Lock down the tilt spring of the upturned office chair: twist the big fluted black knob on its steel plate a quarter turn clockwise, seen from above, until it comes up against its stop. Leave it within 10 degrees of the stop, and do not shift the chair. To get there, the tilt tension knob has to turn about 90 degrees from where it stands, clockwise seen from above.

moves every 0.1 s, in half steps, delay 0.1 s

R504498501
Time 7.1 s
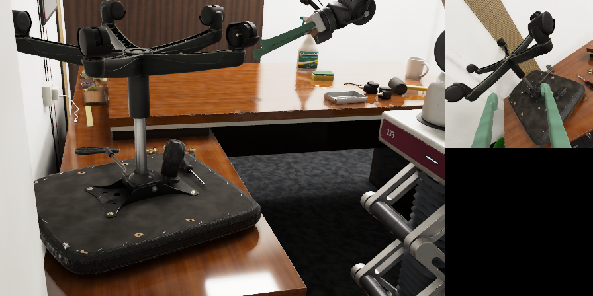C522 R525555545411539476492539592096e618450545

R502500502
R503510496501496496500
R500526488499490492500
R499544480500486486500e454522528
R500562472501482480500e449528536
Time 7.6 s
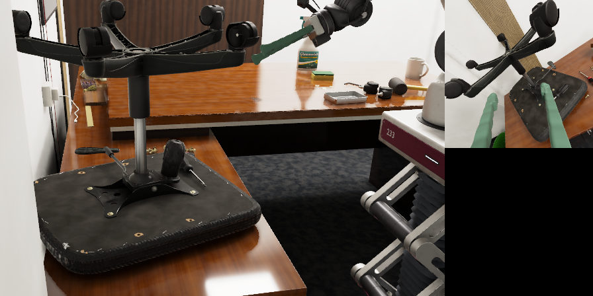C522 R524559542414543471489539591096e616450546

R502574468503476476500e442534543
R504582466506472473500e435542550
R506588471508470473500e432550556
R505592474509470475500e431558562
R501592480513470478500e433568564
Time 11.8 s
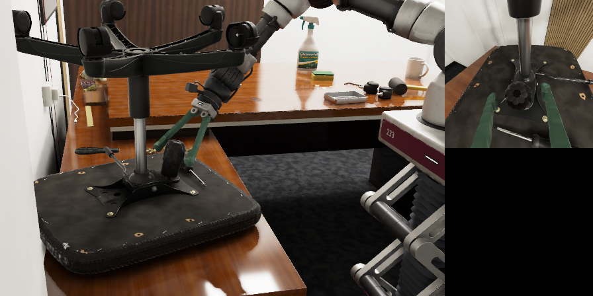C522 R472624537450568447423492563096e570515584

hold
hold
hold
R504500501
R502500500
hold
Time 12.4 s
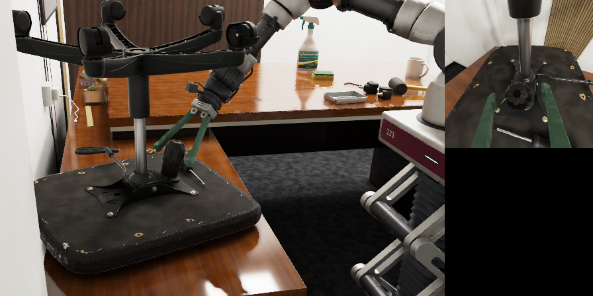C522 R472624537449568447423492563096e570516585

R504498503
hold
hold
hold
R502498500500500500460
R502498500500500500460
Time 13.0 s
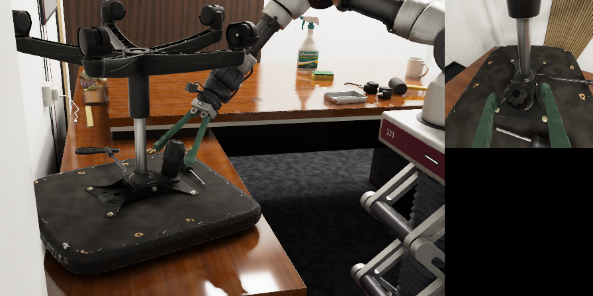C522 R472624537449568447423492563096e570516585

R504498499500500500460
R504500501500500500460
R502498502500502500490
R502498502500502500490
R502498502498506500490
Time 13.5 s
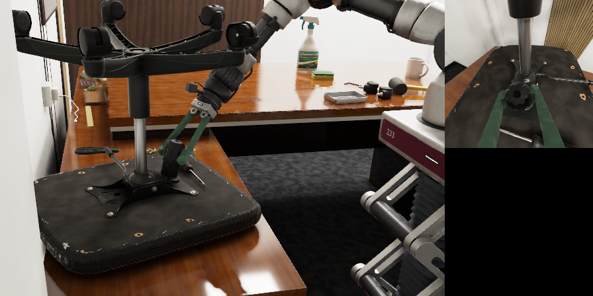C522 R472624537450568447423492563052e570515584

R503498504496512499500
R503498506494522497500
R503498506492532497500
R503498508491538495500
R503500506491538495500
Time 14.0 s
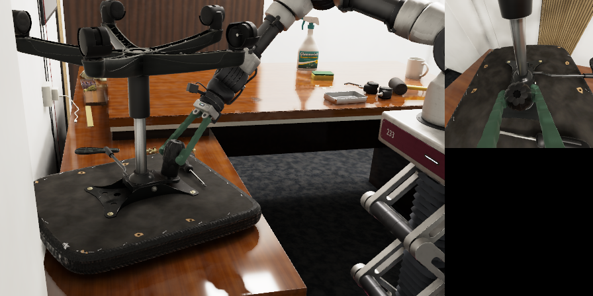C522 R472624537444567452432495573052e573517589

R505500507491538495500
R505500507491540495500e510576530
R505500507491538495500
R505500507490538497500
R505500507490538497500
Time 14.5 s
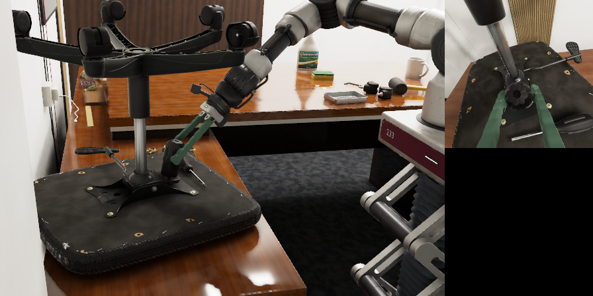C522 R472624538434568469461504592052e581532601

R505500507490538497500
R505500507491540495500
R505500507491538495500
R507500507491538495500
R507500507491540495500
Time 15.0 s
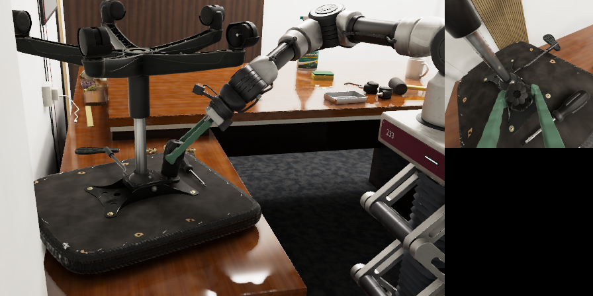C522 R471624539429569487494513599052e583545603

R507500507491540495500
R507500505491538495500
R507500505491538495500e461534461
R507500505491538495500
R507500505491540495500
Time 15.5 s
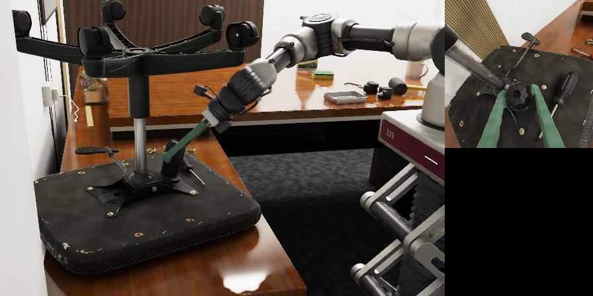C522 R471624540431572505528520594052e578551598

R507500505491540495500
R507500505493538495500
R508500503493538495500
R508500503493534495500
R508500503495528495500
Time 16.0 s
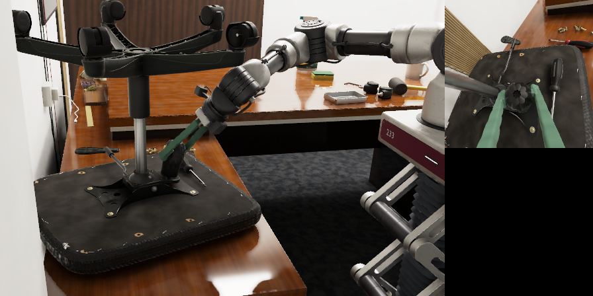C522 R472624540439576522559525577052e571554591

R508500503496520497500
hold
hold
R504500503498508500540
R504500503498508500540
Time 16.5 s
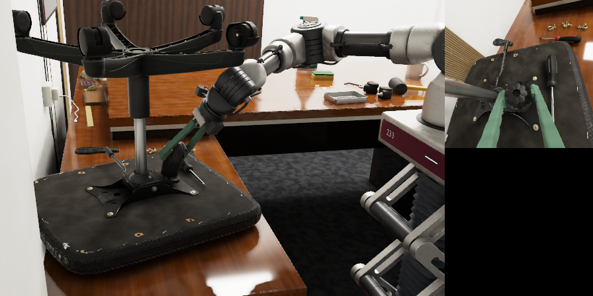C522 R472624540443578526566525570051e568554588

R502498500498506500540
hold
hold
R504498501
R506498499
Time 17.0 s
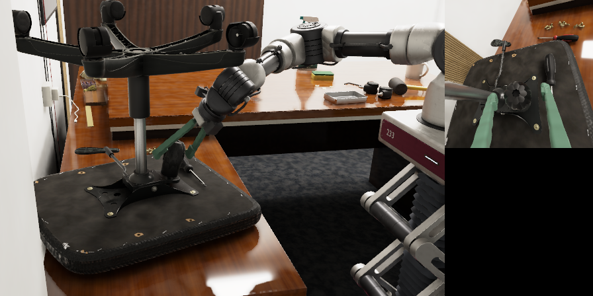C522 R472624541444578527569526568096e568555588

R519494492
R538490485e490514485
R560486474
R575486466
R582484462
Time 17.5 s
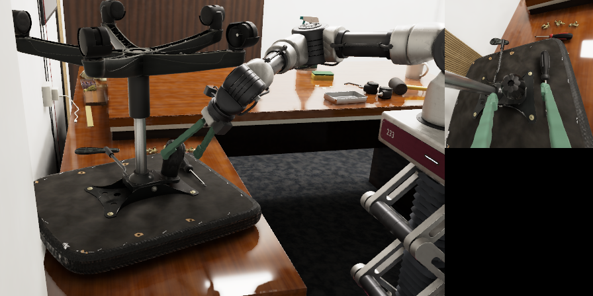C522 R480623537444578527569526568096e569555589

R577484464
R562488472
R545492480
R523494491e485514478
Re488512484
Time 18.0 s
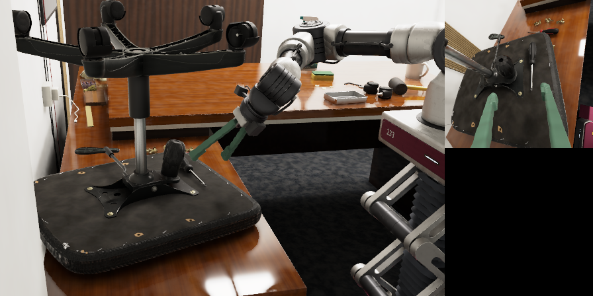C522 R497619529443578527569526568096e570554590

hold
hold
hold
hold
hold
R500498498
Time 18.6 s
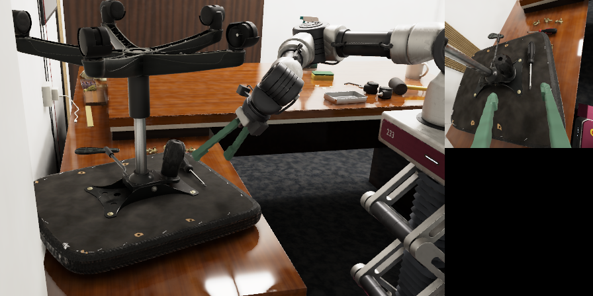C522 R498619528444578527569526568096e570555590

hold
hold
hold
hold
hold
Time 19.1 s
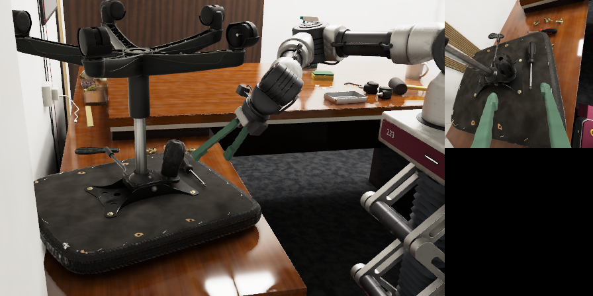C522 R498619528444578527569526568096e569555590

hold
hold
hold
hold
hold
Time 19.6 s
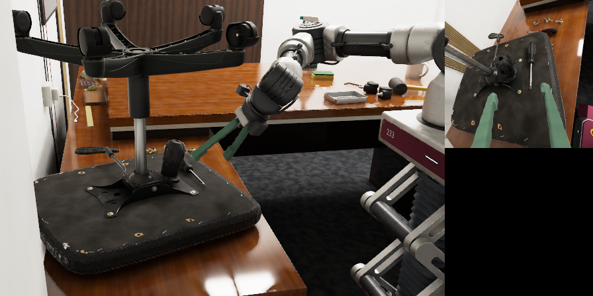C522 R498619528444578527569526568096e569555590

done
